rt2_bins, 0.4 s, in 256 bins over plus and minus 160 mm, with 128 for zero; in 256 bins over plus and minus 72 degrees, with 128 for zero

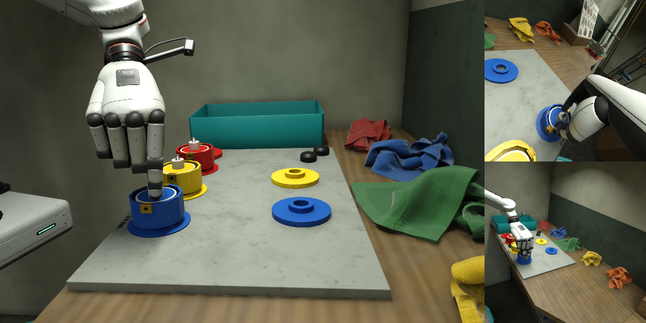R 530 63 887, 1 -1 -100, 61 -79 1, 19, tips 22 38 176, 22 93 178, 10 63 92, -14 60 81, -31 58 74. Base. Camera 898 -397 1095, -40 87 -30, 92 40 -5

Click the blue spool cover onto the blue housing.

0 128 128 132 128 128 128 213 128 128 128 128 128 128 127 128 134 128 127 132 128 127 133 128 128 128
